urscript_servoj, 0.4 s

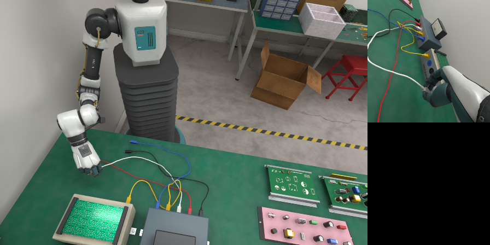R joints 11 22 115 26 -81 -17, 490 -304 112, 10 -15 -98, 91 41 3, 8, tips 15 35 124, 24 59 125, 6 58 125, -10 43 56, -22 42 51. Torso joints 333. Base. Camera 894 -105 870, -58 23 -78, 28 96 8
servoj([0.1900, 0.3842, 1.9992, 0.4595, -1.4077, -0.2997])
rq_move(233)
set_thumb([0.015, 0.035, 0.124])
set_index([0.024, 0.059, 0.125])
set_middle([0.006, 0.058, 0.125])
set_ring([-0.010, 0.043, 0.056])
set_little([-0.022, 0.042, 0.051])
set_torso([0.333])
set_base([0.000, 0.000, 0.0000])

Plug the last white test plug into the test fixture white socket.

servoj([0.2174, 0.5244, 1.9092, 0.8135, -1.3649, -0.5760])
rq_move(255)
set_thumb([0.016, 0.051, 0.118])
set_index([0.023, 0.053, 0.123])
set_middle([0.005, 0.049, 0.121])
set_ring([-0.010, 0.044, 0.056])
set_little([-0.021, 0.042, 0.051])
set_base([0.000, 0.000, 0.0001])
